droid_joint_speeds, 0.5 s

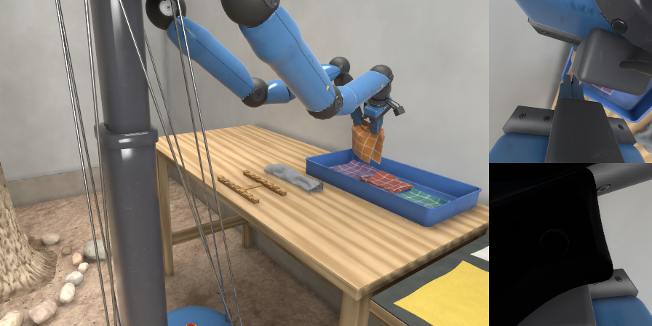R joints -12 45 60 10 -77 -86, 760 -33 180, 42 26 -87, 89 8 45, 6. L joints -15 42 68 -1 -81 -67, 748 37 198, 48 -12 -87, -87 -17 -46, 3. Torso joints 695. Base. Camera -333 -836 478, 52 79 -32, 84 -54 1

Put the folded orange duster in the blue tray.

[0.05, 0.18, -0.48, 0.19, 0.34, -0.40, 0.94, -0.05, 0.03, -0.20, -0.22, 0.25, 0.31, 1.00, 0.000, 0.000, 0.000, 0.000]
